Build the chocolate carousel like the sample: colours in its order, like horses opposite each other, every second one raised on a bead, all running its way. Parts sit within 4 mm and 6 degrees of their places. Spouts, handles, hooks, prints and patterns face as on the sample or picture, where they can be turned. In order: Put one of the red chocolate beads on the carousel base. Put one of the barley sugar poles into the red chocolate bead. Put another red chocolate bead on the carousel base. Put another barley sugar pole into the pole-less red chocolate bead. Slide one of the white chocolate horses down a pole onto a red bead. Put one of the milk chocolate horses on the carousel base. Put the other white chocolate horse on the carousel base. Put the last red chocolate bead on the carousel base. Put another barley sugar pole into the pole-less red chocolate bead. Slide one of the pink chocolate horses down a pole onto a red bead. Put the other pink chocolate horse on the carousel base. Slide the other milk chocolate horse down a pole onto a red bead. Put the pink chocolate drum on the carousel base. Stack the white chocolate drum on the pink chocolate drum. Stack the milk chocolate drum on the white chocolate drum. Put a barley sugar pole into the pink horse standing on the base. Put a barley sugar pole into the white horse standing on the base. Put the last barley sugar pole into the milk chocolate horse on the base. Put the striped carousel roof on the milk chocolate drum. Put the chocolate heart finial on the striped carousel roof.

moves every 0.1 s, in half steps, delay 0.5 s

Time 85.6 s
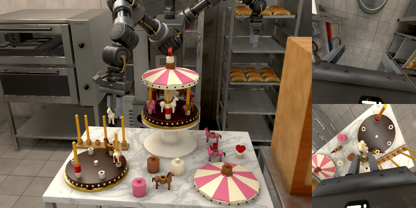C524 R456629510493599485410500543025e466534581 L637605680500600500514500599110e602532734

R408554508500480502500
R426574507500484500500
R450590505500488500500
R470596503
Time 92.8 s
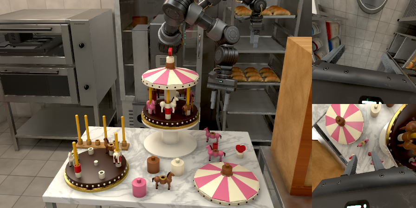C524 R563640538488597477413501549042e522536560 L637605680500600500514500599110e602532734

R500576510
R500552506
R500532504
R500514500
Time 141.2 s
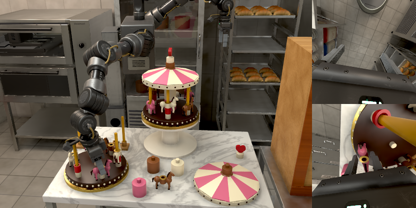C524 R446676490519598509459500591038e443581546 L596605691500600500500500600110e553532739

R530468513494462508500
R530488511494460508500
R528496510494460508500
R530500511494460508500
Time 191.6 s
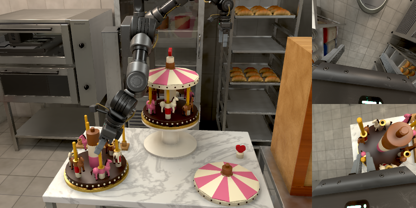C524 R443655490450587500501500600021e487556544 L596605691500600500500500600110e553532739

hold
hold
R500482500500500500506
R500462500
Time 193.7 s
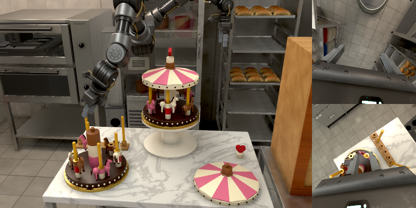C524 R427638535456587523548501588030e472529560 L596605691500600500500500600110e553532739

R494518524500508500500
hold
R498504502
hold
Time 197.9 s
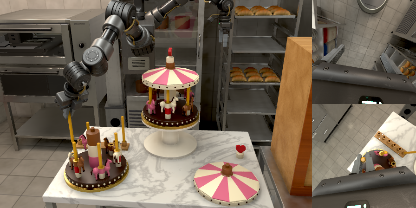C524 R412634517465586536572500570011e466545550 L596605691500600500500500600110e553532739

hold
hold
R498508502
R498516502
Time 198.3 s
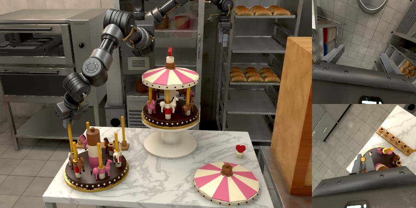C524 R412641515465586536572500570011e465550548 L596605691500600500500500600110e553532739

R500528500
R500534498
R500544500
R500546500
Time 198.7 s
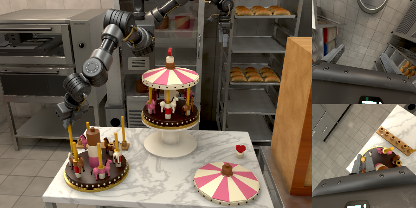C524 R412642515465586536571500570011e465550548 L596605691500600500500500600110e553532739

R500540500
R500526500
R500514502
hold
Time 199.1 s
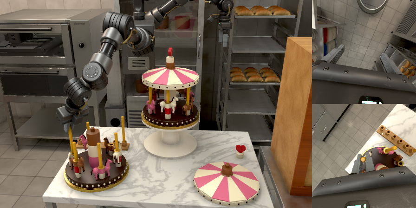C524 R412647515465586536571500570011e464553546 L596605691500600500500500600110e553532739

hold
hold
R500500500502500500513
hold
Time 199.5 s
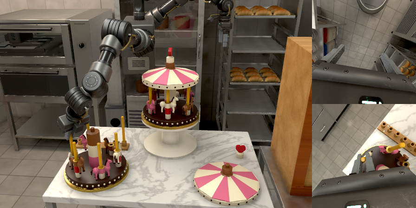C524 R412655515465586536572500570011e462558545 L596605691500600500500500600110e553532739

hold
hold
hold
hold
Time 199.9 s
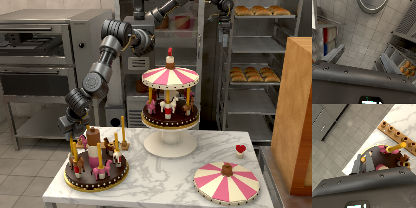C524 R412655515465586536571500570011e462559545 L596605691500600500500500600110e553532739

R498482500500500500506
R500462500
R502430502
R508408508498502500500
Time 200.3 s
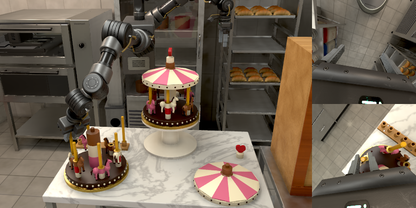C524 R412655515464586536571500570024e462559544 L596605691500600500500500600110e553532739

R524400524498512500500
R547416543500522500500e525424534
R569458561500532498500e515436534
R583500571500538498500e495452532
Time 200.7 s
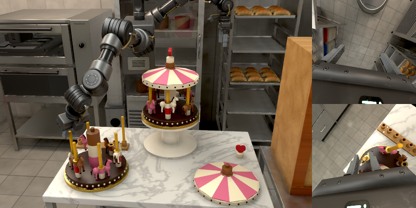C524 R412651515465586536571500570030e463557545 L596605691500600500500500600110e553532739

R591526576502540498500e473468530
R591534576502542500500e460476527
R589538576500542500500e450484525
R591538578500542498500e442490527
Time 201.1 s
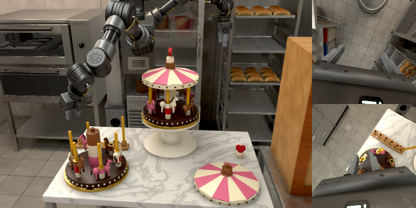C524 R418633521468586539578501562030e466543551 L596605691500600500500500600110e553532739

R591536576500542498500
R587534572500540498500
R573530559500534498500
R559524547500526498500
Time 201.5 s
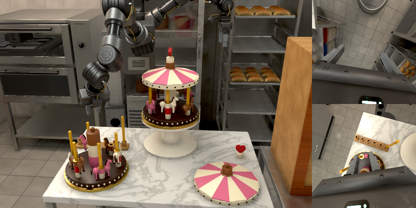C524 R436637536480587546592501539030e463535557 L596605691500600500500500600110e553533739

R541516531500520500500
R528510520500512500500
hold
hold
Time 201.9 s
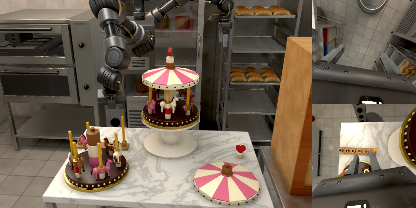C524 R453644552494587549599500512030e450534562 L596605691500600500500500600110e553533739

hold
hold
R500500502
R500508502
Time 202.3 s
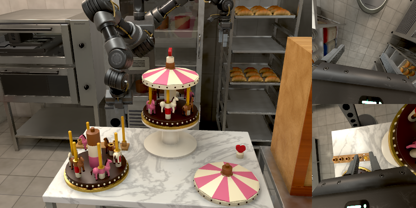C524 R460648558500587549600501500030e443536564 L596605691500600500500500600110e553532739

R500520500502502500500
R500538500
R500556498
R500556498
R500542498
R500524502
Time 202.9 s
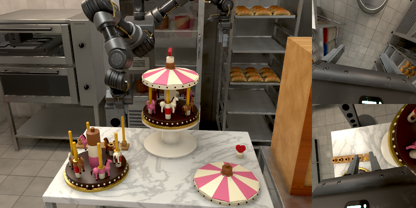C524 R460648558500587549600500500030e443536564 L596605691500600500500500600110e553532739

hold
hold
hold
R500500500500500498479
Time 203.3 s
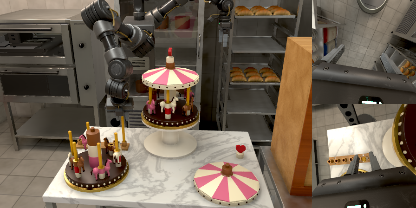C524 R460658558500586551600500499030e443544559 L596605691500600500500500600110e553532739

hold
hold
hold
hold
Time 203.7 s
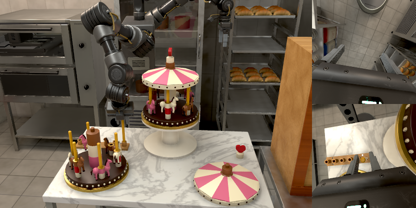C524 R461661558500586550600500499030e443546557 L596605691500600500500500600110e553532739

R500498500500500500497
hold
hold
hold
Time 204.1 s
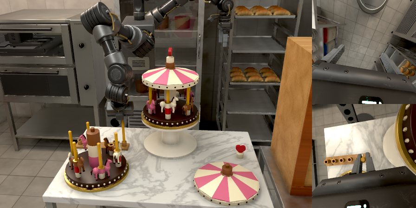C524 R461661558501586550600499499011e442546558 L596605691500600500500500600110e553532739

R500484502500500502500
R500464500
R498434496500498502500
R494414490500494500500
R484414472500482500500
R475434454500470500500
R471464437500464500500
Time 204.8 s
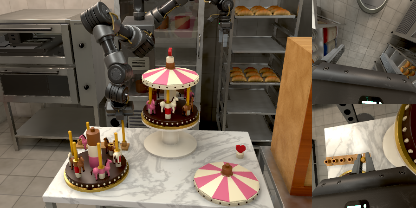C524 R461660558501586550600500499011e443546558 L596605691500600500500500600110e553532739

R469490431502462500500
R469506431502462500500
R469508437500462500500
R473506448498468500500
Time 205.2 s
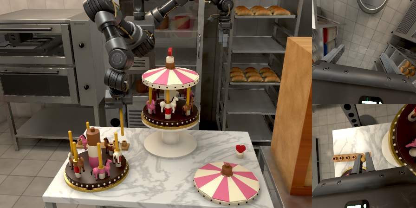C524 R459645555497587550600500504011e446535564 L596605691500600500500500600110e553532739

R479504462498474500500
R486502474500482500500
R492502482500490502500
R496500492
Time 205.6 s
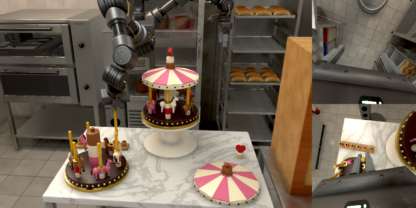C524 R453641542485586548595500530011e460534559 L596605691500600500500500600110e553532739

R498500498498498500500
hold
hold
hold
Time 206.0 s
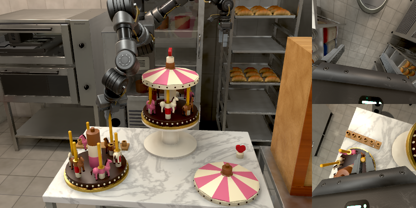C524 R449642533476586544588500548011e468537555 L596605691500600500500500600110e553532739

R500508500
R502518500502500500500
R502528500
R500534500
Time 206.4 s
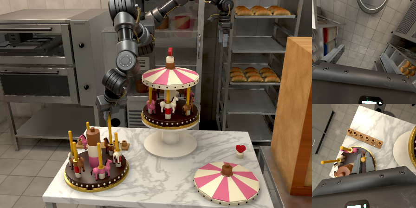C524 R449642532475587543587500549011e469537554 L596605691500600500500500600110e553532739

R500542500
R500546500
R500538500
R500528500
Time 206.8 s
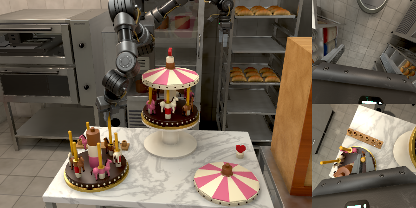C524 R449643532475586544587500549011e468538554 L596605691500600500500500600110e553532739

hold
R500504502
hold
hold
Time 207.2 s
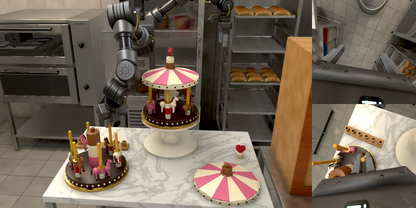C524 R449652532475586544587500549011e467544550 L596605691500600500500500600110e553532739

hold
R500500500500500500513
hold
hold
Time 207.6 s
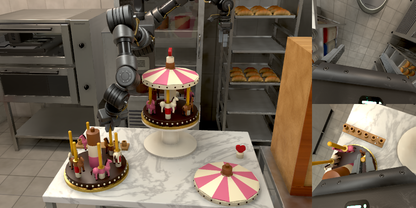C524 R449655531475586544587500549011e467547549 L596605691500600500500500600110e553532739

hold
hold
hold
R500484500
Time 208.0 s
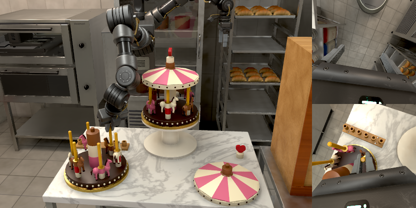C524 R449655532475586544587500549016e467547549 L596605691500600500500500600110e553532739

R500464500
R502434498500496500500e518452524
R506414494500492500500e529442531
R516414482498480498500e544444529
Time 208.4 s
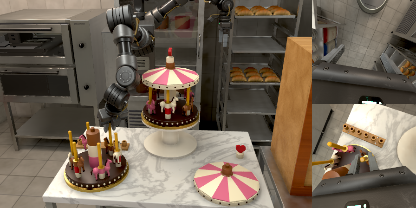C524 R449655532475586544587500549024e467547549 L596605691500600500500500600110e553532739

R524434472496470498500
R529462466496464498500
R529484462498462498500
R529498462498460496500
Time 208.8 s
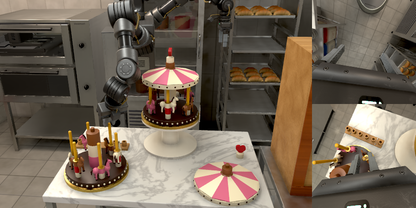C524 R449646531474586544586500551024e468542551 L596605691500600500500500600110e553532739

R529502462496460496500
R531502465496462496500
R531500465496462496500
R531502465498462496500
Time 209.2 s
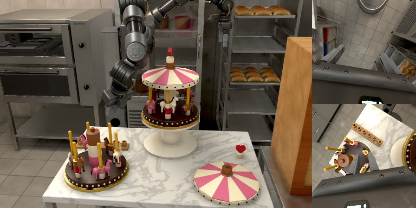C524 R454634526467588535574500568024e477533557 L596605691500600500500500600110e553532739

R531502463498462494500
R531502463498462494500
R533500463498460496500
R531500467498462496500
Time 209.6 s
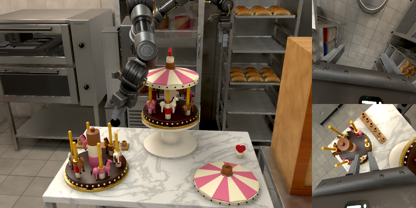C524 R460635518461589524552500585024e484532557 L596605691500600500500500600110e553532739

R531500469498464496500
R524500472498470496500
R520502478500478496500
R514502484500484496500
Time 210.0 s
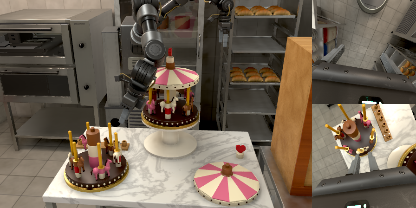C524 R467635511460591512527499596024e489532557 L596605691500600500500500600110e553532739

R508500490500490498500
hold
hold
R500500502
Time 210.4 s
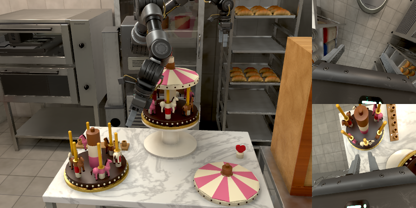C524 R473635505460592502504500600024e493532558 L596605691500600500500500600110e553532739

hold
hold
hold
hold
R500488502e508488502 L500490502e500490500
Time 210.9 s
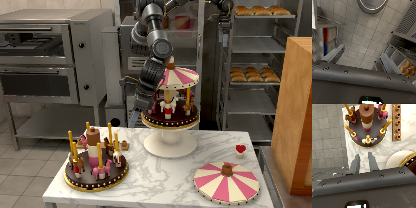C524 R475635503461592499498500600024e494532558 L596605691500600500500500600110e553532739

R500472502e508472502 L500472502e500472500
R500456500e504456502 L500456502e498458500
R498448500e500452502 L500448502e498452498
R498450500e500452502 L498450500e498454498
R498458500e500456500 L500458500e502456500
R500476502e498470496 L500476500e504470502
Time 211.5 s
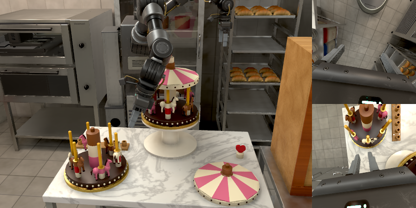C524 R475634503461592500498500600024e494532558 L596604691500600500500500600110e553532739

hold
hold
hold
hold
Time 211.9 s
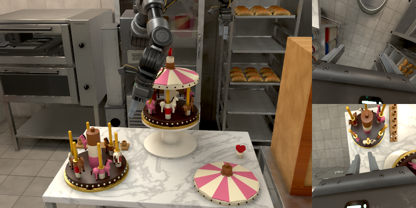C524 R474624503462592499498500600024e495522558 L596593691500600500500500600110e553523739

hold
B503500499
R500498500 B511500496
B523500491
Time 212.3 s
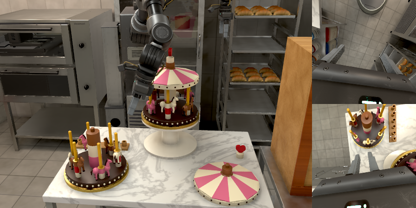C524 R475622503461592499498500600024e494519558 L596592691500600500500500600110e553519739

B536500487
B547499483
B555499480
B560499479
R500500500 L500500498 B563499479
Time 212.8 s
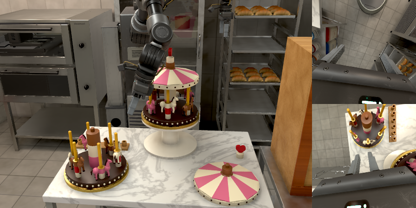C524 R475622503462592500498500600024e496519558 L596591691500600500500500600110e555519739

B565498476
B563498477
B559499480
B552499484
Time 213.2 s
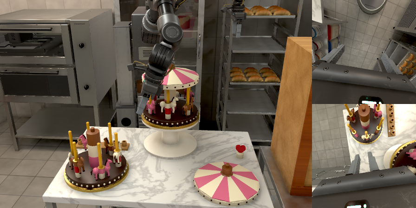C524 R485622502462592501503500600024e508519556 L616591684500600500505500600110e576519734

L498498504 B544499485
B533499488
B521500494
hold
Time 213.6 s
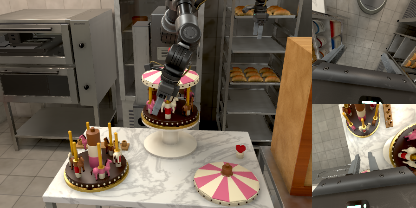C524 R499622500462592504510500599024e525519552 L642592672500600500512500599110e606519725

hold
hold
hold
hold
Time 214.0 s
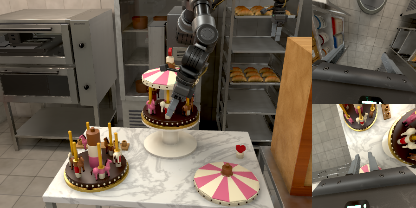C524 R510622498461592506515500599024e538519549 L662592663499600500517500599110e626519718

hold
hold
hold
hold
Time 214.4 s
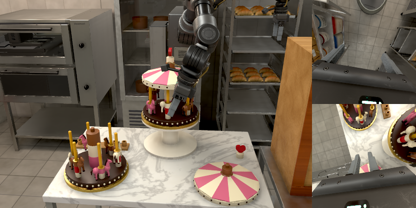C524 R510622498462592506515500599024e540519549 L662591663500600500517500599110e628519718

hold
hold
R508492498500496500534
R518488496500490500500
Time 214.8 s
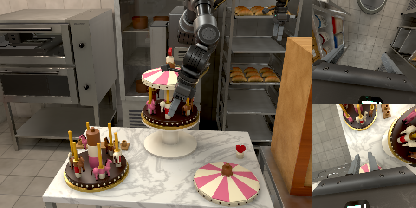C524 R511622498462592506515500599024e540519549 L663592663500600500517500599110e628519718

R534504491498480498500
R550526487498470496500
R560546485500464494500
R564558483500462494500
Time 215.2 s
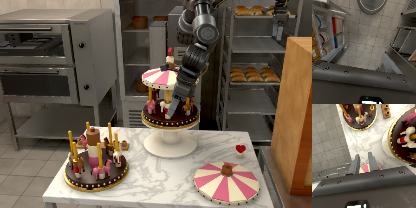C524 R510622498462592506515500599024e540519549 L662591663500600500517500599110e628519718

R566564481500462494500
R566562481500460496500
R566562485502460496500
R566560485502460494500e530536481
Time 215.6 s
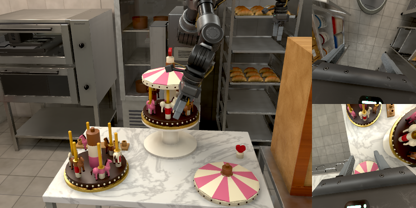C524 R517623497463593501502500600058e542518549 L662591663500600500517500599110e628519718

R566562485502462494500
R566560485500462494500
R566562485502462494500
R566562483502460496500
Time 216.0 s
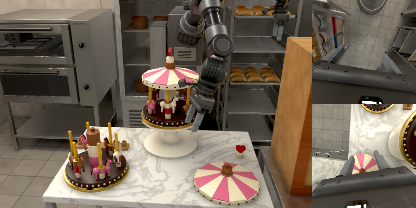C524 R530635493467594492475500597058e547524545 L662591663500600500517500599110e628519718

R564560485502462496500
R562556487502464496500
R552548489502470496500
R542538491502474496500
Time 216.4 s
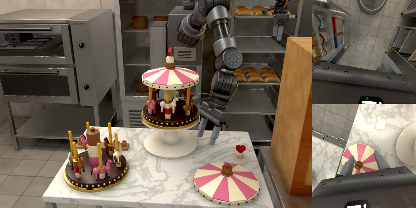C524 R544648490473595485450500586058e553532541 L662591663500600500517500599110e628519718

R528526494500482498500
R518514496500490498500
R508506500
hold
